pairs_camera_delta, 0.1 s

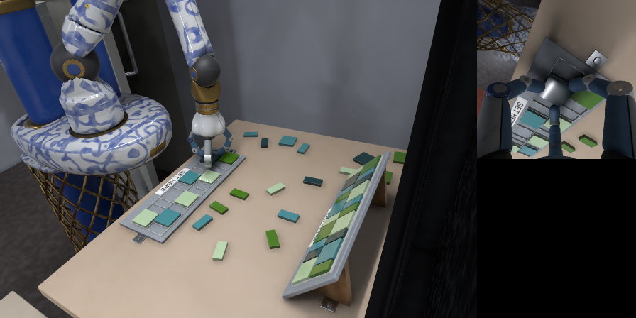R -77 -2 935, 1 82 57, 87 28 -41, 44, tips 0 -28 135, 28 13 133, -28 12 133. Base. Camera 523, -12 -83 -55

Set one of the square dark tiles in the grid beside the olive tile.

position x=+0 y=+1 z=+1 rotation rx=+0.1 ry=+0.0 rz=+0.0 grip=-15 thumb thumb_x=+0 thumb_y=+1 thumb_z=-1 index index_x=-4 index_y=+0 index_z=-1 middle middle_x=+4 middle_y=-1 middle_z=-2 | base forward=+0 left=+0 turn_left=+0.0
